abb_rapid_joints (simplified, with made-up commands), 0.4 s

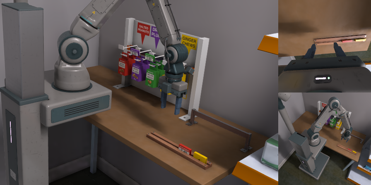R joints 27 32 -34 124 35 33 -87, 295 -335 140, 2 0 -100, 0 -100 0, 62. Torso joints 564. Base. Camera -725 -1176 707, 66 66 -36, 73 -68 8
MoveAbsJ [27.3,31.7,-33.8,124.4,35.2,32.9,-87.4], v10, fine, tool0;
g_MoveTo 61.9;
Set_torso [564.0];
Set_base [0.0,0.0,0.0];

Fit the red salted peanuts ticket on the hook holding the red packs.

MoveAbsJ [40.0,42.1,-30.2,111.3,36.1,35.6,-93.8], v300, fine, tool0;
